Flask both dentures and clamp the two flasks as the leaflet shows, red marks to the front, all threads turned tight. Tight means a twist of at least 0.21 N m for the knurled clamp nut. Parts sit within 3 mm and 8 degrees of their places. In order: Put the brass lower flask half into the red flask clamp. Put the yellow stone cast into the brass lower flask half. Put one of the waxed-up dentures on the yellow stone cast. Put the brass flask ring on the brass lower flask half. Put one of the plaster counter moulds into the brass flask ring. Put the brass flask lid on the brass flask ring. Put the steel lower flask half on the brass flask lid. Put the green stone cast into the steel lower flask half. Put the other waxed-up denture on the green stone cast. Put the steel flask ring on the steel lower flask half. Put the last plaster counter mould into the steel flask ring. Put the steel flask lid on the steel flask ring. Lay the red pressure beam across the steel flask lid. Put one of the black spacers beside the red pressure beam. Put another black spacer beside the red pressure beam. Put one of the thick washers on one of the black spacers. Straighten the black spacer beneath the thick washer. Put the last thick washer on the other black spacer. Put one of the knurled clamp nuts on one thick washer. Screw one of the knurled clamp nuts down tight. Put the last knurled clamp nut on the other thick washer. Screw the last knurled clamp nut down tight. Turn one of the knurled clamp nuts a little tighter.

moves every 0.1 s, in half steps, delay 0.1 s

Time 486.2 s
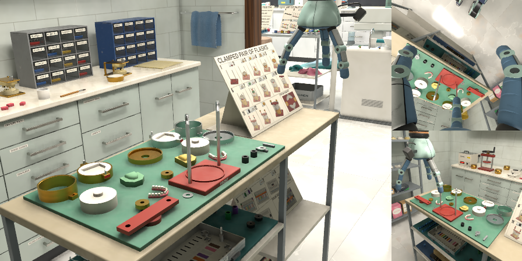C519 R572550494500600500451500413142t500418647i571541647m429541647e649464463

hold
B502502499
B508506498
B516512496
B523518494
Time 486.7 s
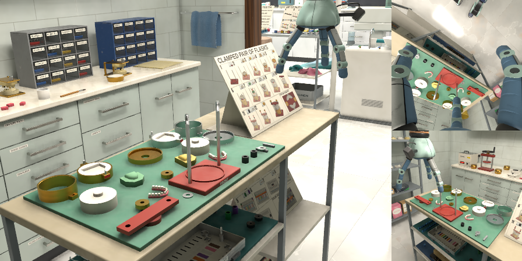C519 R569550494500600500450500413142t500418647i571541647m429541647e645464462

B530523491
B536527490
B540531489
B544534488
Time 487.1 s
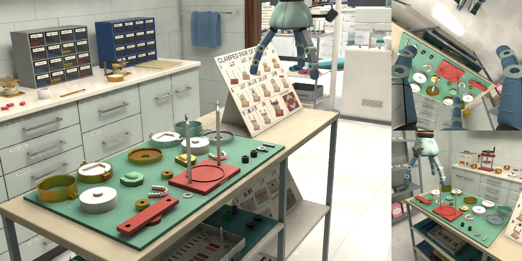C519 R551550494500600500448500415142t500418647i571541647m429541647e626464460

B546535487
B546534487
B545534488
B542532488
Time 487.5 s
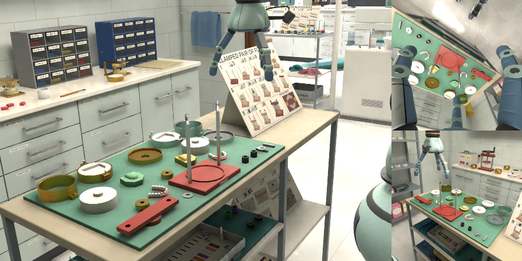C519 R526550495500600500444500417142t500418647i571541647m429541647e601464458

B538529489
B533525491
B527521493
B520516494
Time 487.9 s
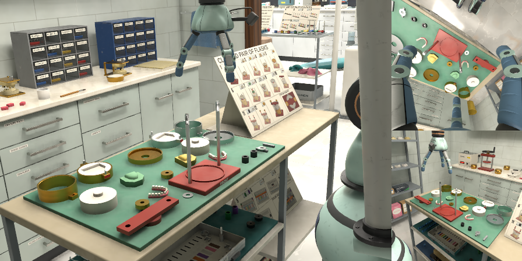C519 R509550496501600500442500419142t500418647i571541647m429541647e583464457

B513510496
hold
hold
hold
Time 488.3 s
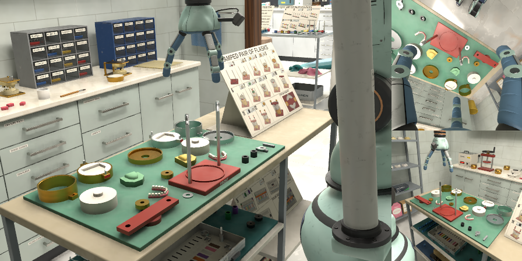C519 R505550497500600500441500419142t500418647i571541647m429541647e579464457

hold
hold
hold
hold
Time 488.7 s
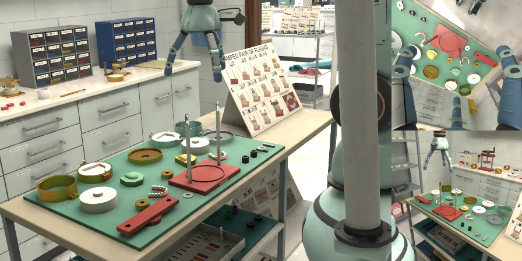C519 R505550497500600500441500419142t500418647i571541647m429541647e579464457

hold
R487494502500508500500t500512500i490494500m510494500
R470496507500520500500
R446524515500536500500t500511499i491495499m509495499
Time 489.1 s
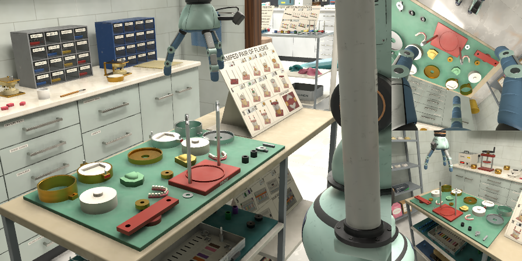C519 R503549497500600500436500423129t500428647i563536647m437536647e576465458

R423552520500550500500t500503500i501501500m499501500
R408568521500558500500t500505502i490494502m510494502
R404574521499562502500t500498500i497498500m503498500
R405574522501562503500t500500499i498499499m502499499
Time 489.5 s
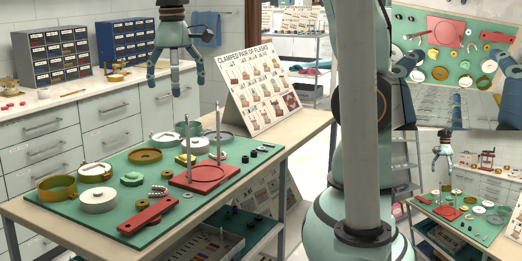C519 R484563502501600499411501455115t500433648i556532648m444532648e557469467

R405574522501564503500t500501499
R405574522501564503500t500513501i485491501m515491501
R404576521501564503500t500502500i500500499m500500499
R404574521501562503500i502501499m498501499
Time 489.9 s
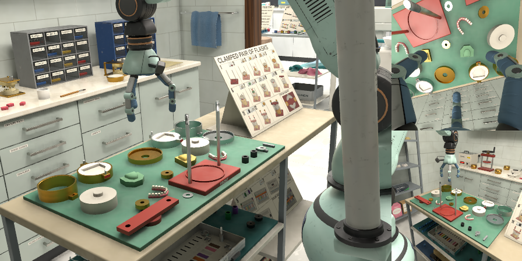C519 R464579507501600500400501501102t500439648i550529648m450529648e536481475

R404574521501562503500
R405574522501564503500
R405574522501564503500
R408570521501560504500
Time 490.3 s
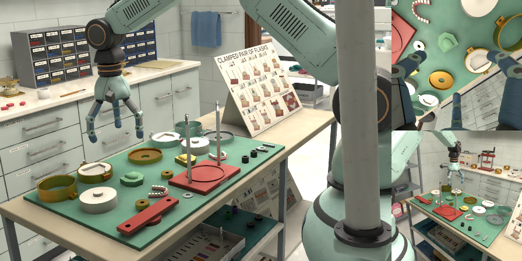C519 R444595511502600500412501547116t500434647i557533646m443533646e517500481

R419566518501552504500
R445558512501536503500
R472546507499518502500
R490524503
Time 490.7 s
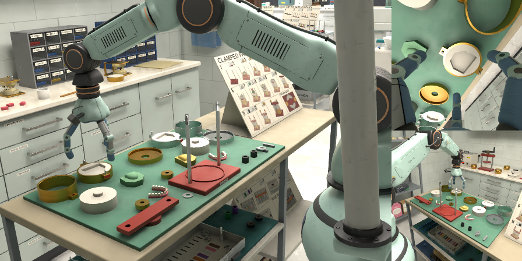C519 R431607514501600500428501569116t500434647i557533646m443533646e507516484

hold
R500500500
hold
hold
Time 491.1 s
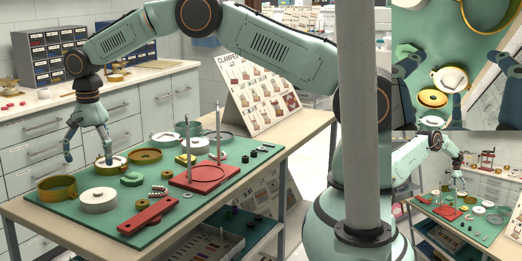C519 R431608514500600500428500570116t500434647i557533646m443533646e507516485

R506488508
R514478520502498501500
R530488542502496501500
R540508556500494500500
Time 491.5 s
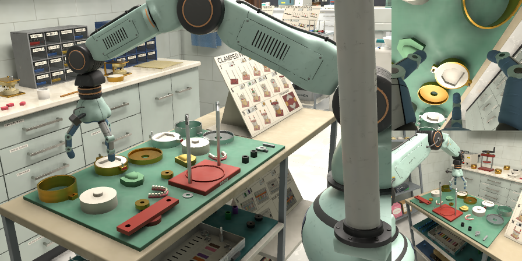C519 R434605519500600501427499568116t500434647i557533646m443533646e510514486

R531526545500496500500
R515530524
R506522506
hold
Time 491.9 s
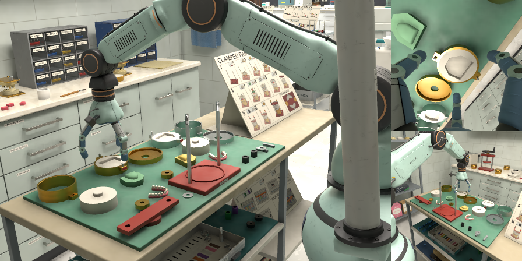C519 R439611525500600500426500567116t500434647i557533646m443533646e511514490

R500500500500498500500
hold
hold
R503516503
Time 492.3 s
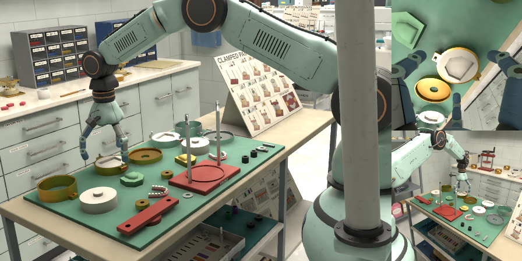C519 R439611525500600500425500566116t500434647i557533646m443533646e511514490

R506532506
R506538506
R503532503
R502520501
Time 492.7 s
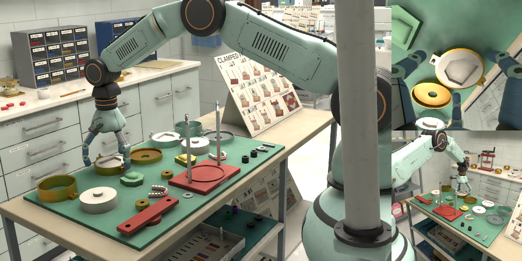C519 R440618526500600500425500566116t500434647i557533646m443533646e510517491

hold
R500500500
hold
Rt500507500i494497501m506497501
Rt500513500i489494501m511494501
Ri489494500m511494500
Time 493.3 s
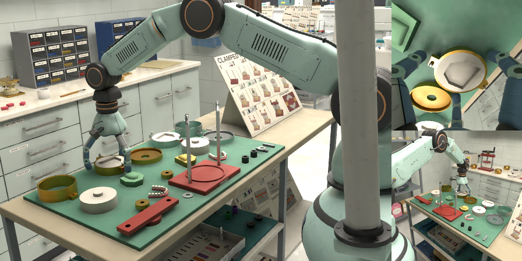C519 R440619526500600500425500566110t500437647i555532647m445532647e510518491

Rt500507500i492495500m508495500
Rt500501500i494496500m505497500
Rt500511500i481489499m518490499
Rt500522499i469482495m530483495
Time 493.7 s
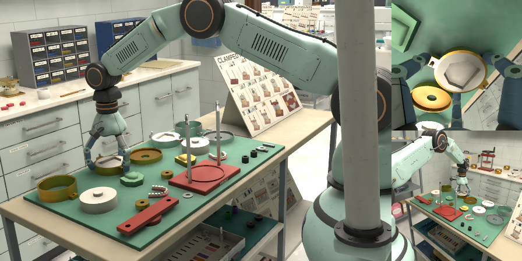C519 R440619526500600500425500566099t500442647i550529647m451528647e510518491

Rt500524498i468482494m531483494
R500496500
R505480498
R514456496500500500500
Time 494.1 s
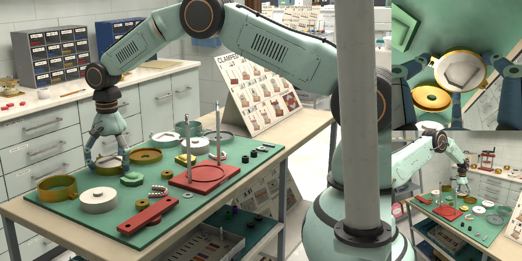C519 R440617526500600500425500566096t500443647i549527647m452527647e510517491

R536432489500498500500
R557416484
R570408480500496500500
R573408479
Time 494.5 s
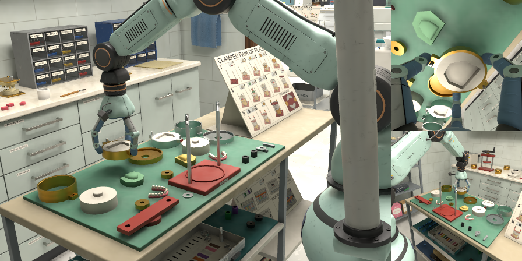C519 R451601523500600500424499565096t500443647i549528647m452527647e520500487

R575406480499496497500
R573408479499496497500
R573408479501496498500
R575408480
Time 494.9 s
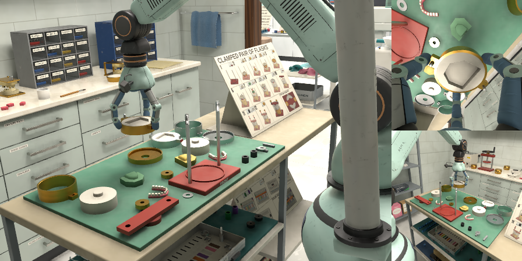C519 R467582519500600500422500563096t500443647i549528647m452527647e536483480

R575408480498496499500
R575410480498496499500
R580416477499496497500
R589428476499496497500
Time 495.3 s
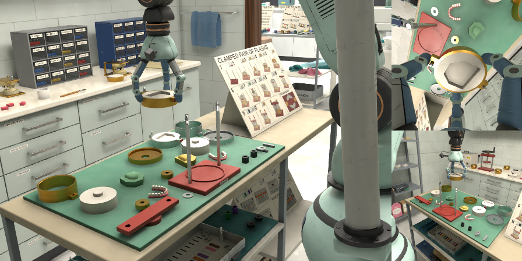C519 R483564514500600500421500561096t500443647i549528647m452527647e553472472

R598456473501496498500
R601490472501496498500
R581540475i469481494m530483494
R554582485499498497500
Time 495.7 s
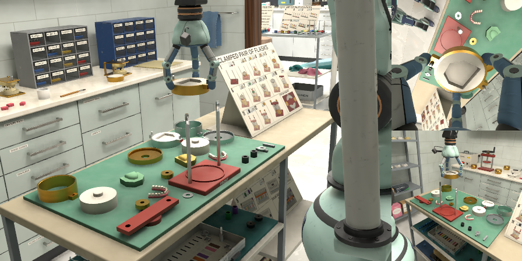C519 R503562508500600500419499559096t500443647i549527647m452527647e569466463

R528606493
R511612498
R504612499
R503612499
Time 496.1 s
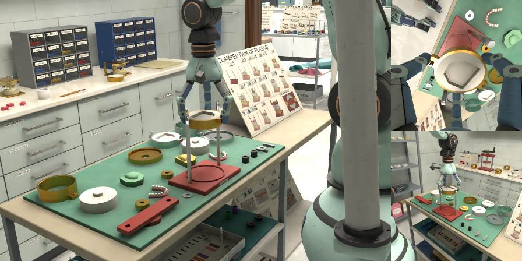C519 R507587507501600500419501558096t500443647i549527647m452527647e561469469

R500606500
R500598500
R500572500
R500548500
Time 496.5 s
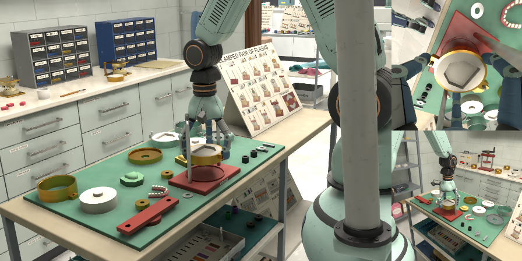C519 R507608507501600500419501558096t500443647i549527647m452527647e549475478

R500522500
hold
hold
hold
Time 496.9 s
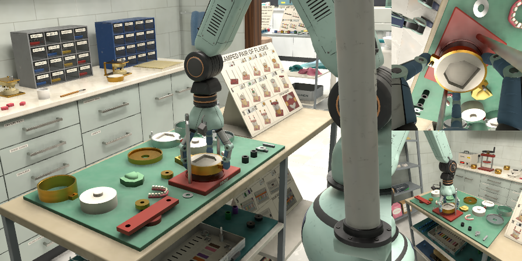C519 R507611507501600500419501558096t500443647i549527647m452527647e547477479

hold
R501498498
R499500496501500503500
R499500496
R499500496
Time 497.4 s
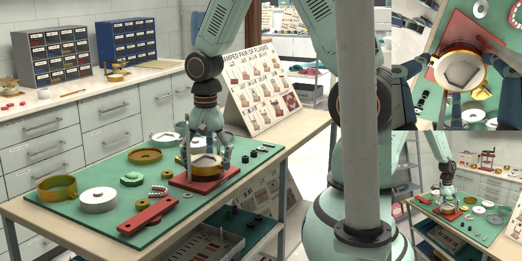C519 R507611507500600500419500558096t500443647i549527647m452527647e547476479

R499502496499500502500
R499506497
R500508500
R500508500
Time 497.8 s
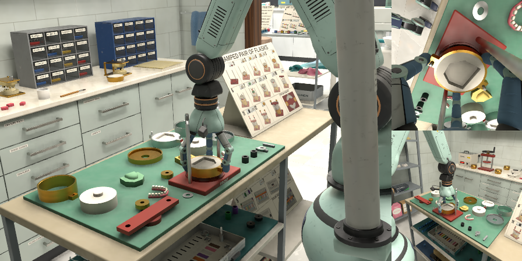C519 R507613506499600500419499558096t500443647i549527647m452527647e546477480

R500508500
R500508500
R500506500
hold
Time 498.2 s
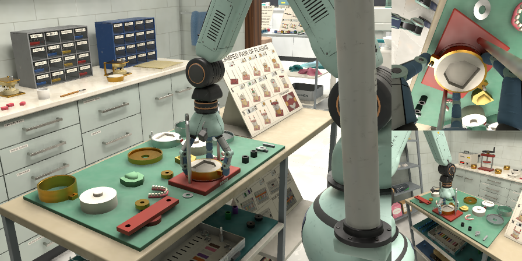C519 R507615506499600500419499558096t500443647i549527647m452527647e544478480

R500496500
hold
R500498500
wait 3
R503500499t500511500i484490499m515491499
Rt500499500i500500501m500500501
Rt500498500i502501500m498501500
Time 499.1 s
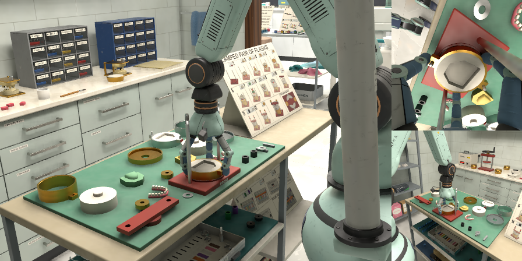C519 R507615506499600500419499558097t500443647i549527647m452527647e544478480

Rt500496500i503502500m497502500
Rt500495500i504502500m495503500
Ri504503499m495503499
Rt500499499i502502499m497502499
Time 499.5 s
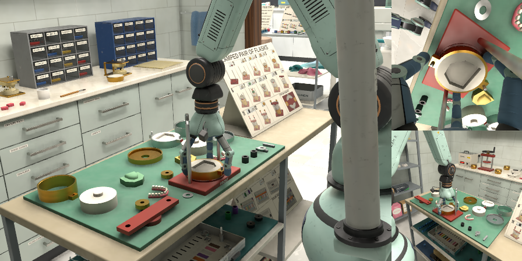C519 R507615506499600500419499558106t500438647i553530647m448530647e545478480

hold
R500488500t500501500
R500468500
R500442500
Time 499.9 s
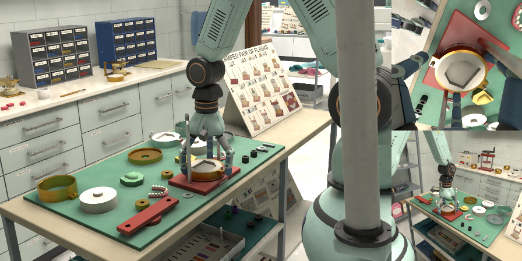C519 R507613506499600500419499558109t500438646i554531646m446531646e547476479

R500416500
R500396500
R500390500
R499386502501496498500
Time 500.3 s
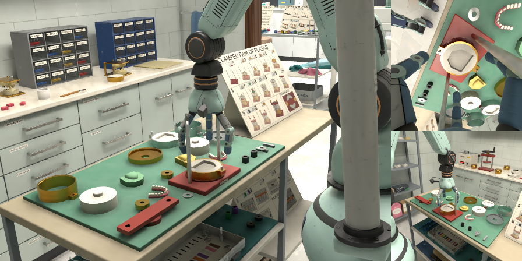C519 R507594506499600500419499558109t500438647i554531646m446531646e560469470

R498386506501492498500
R489396519499474497500
R480412540499448497500
R473436554501428498500
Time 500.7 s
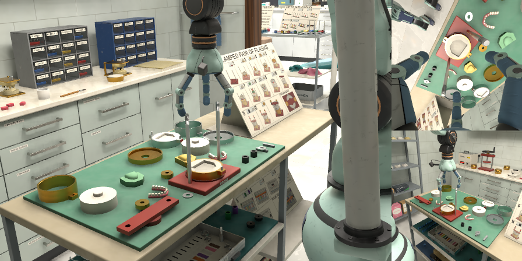C519 R506571509499600500411499546109t500438647i554531646m446531646e568466465

R471464560500420500500
R470488562500416500500
R470500562501414498500
R472510556503414499500
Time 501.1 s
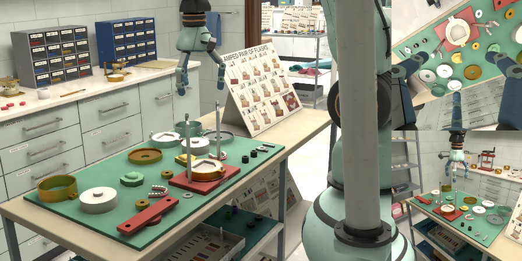C519 R499564522499600500401499487109t500438647i554531646m446531646e560469471

R474520550502416501500
R479532543502416501500
R480544538502416501500
R486560529500416500500
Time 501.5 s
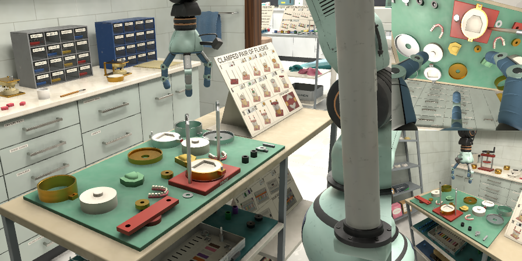C519 R494569532500600500428500431109t500438647i554531646m446531646e553474479

R492578518500416500500
R495596509502416501500
R497606503502416501500
R500608500502418501500
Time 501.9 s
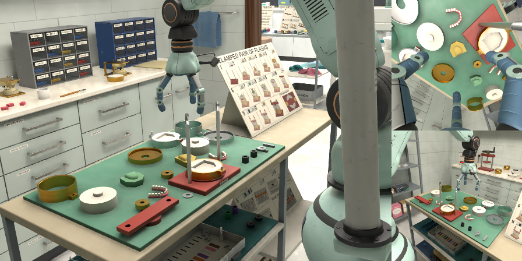C519 R492587536500600499483499401109t500438647i554531646m446531646e545480487

R500604500502424501500
R501584498502436501500
R501562498499452502500
R500536500499472502500
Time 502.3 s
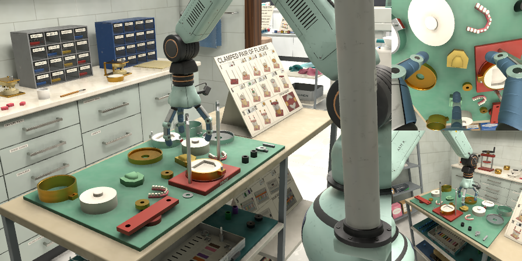C519 R492607535501600499535499406109t500438647i554531646m446531646e539487493

R502516501
hold
R500498500
hold
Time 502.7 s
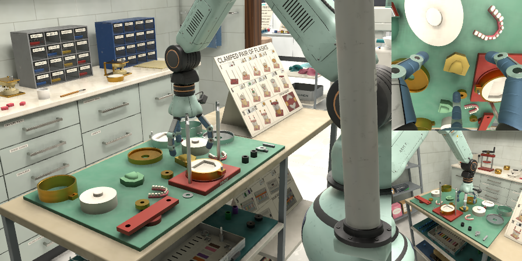C519 R492611536500600499543499410109t500438647i554531646m446531646e538488493

hold
R499512497t500505500i494497500m506497500
R499526497502500501500t500512500i489494500m511494500
R499532497i489494500m511494500
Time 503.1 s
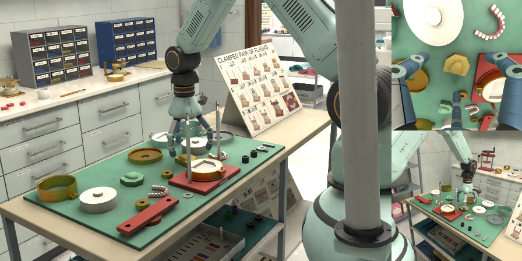C519 R492613535500600500543500409099t500443647i550529646m451529646e537489494

R499532497i489494500m511494500
R501530498t500504500i489494500m510494500
R501526498t500503500i496497500m504497500
R501516498t500505500i496497500m504497500
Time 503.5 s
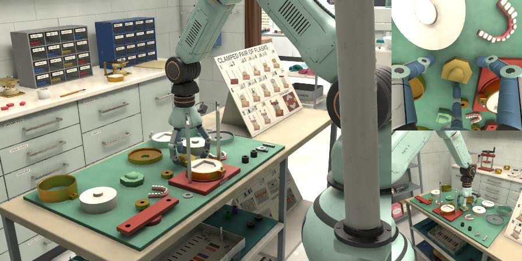C519 R492620535500600500543500410075t500451647i538522646m462522646e535492496

Rt500502500i497498500m503498500
R500502500t500510498i487493497m514492497
Rt500519496i476486492m524486492
Rt500526493i470483487m530483487
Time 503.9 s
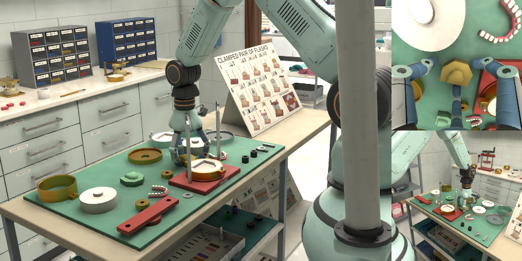C519 R492620535500600500543500410051t500462645i527515644m473515644e534492496

Rt500498501i505503502m495503502
Rt500501501i500502502m501500502
Rt500506499i493498499m507496499
Rt500512497i486492495m515492495
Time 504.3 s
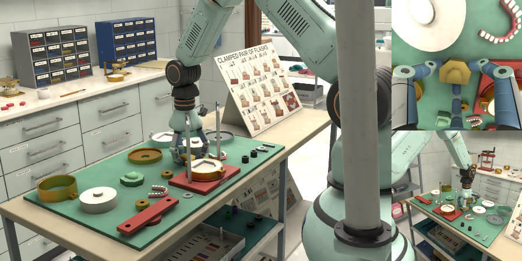C519 R492620535500600500543500409049t500463646i526515645m474515645e534492496

R500492500501504498500
R500472500501512498500t500513497i486492495m515491494
R500448500500520500500
R500422500500530500500
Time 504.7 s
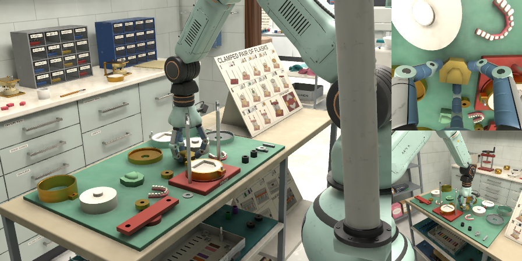C519 R492615535500600500535500406047t500465646i525514645m475515645e536489494

R501402496500540500500
R505392491500548500500
R508392482500554500500
R514394471498560499500
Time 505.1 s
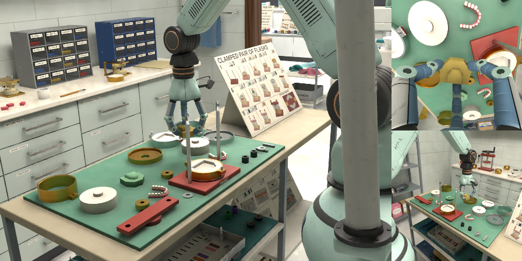C519 R493592533500600501501501400047t500465646i525514645m475515645e546479485

R521402459498566499500
R528408444498572499500
R531416435498574499500
R534422427498576499500
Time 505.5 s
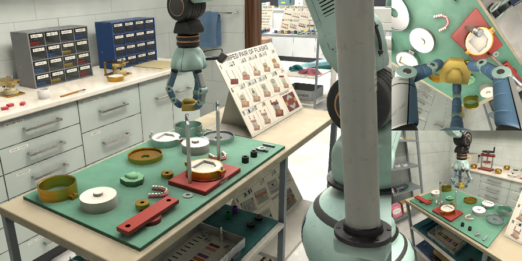C519 R499572522500600501450501413046t500465646i525514645m475515645e559470472

R534446427498572499500
R531496435498560499500
R523546451498544499500
R511584474498524499500
